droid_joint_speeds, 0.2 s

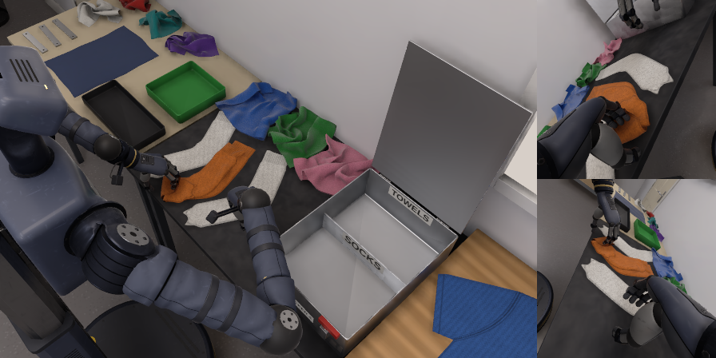R joints 43 52 -66 117 66 -53 -11, 423 -112 904, 0 0 -100, 36 93 0, 53, tips 15 13 124, 21 81 125, 4 81 125, -12 81 122, -27 82 109. L joints 29 65 -79 129 7 -44 56, 351 175 829, 4 -2 -100, -84 54 -5, 50, tips 15 -14 124, 21 -79 125, 4 -79 125, -12 -80 122, -27 -81 109. Torso joints 763. Base. Camera -26 -738 2062, 41 46 -79, 73 -68 -1

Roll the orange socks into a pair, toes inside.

[0.00, 0.00, 0.00, -0.01, 0.00, 0.00, -0.01, 0.45, 0.000, 0.000, 0.000, 0.000, 0.000, 0.000, 0.000, 0.000, 0.000, 0.000, 0.000, 0.000, 0.000, 0.000, 0.000, 0.02, -0.05, -0.03, -0.10, 0.11, 0.04, -0.06, 0.48, 0.000, 0.000, 0.000, 0.000, 0.000, 0.000, 0.000, 0.000, 0.000, 0.000, 0.000, 0.000, 0.000, 0.000, 0.000, 0.000, 0.000, 0.000, 0.00]
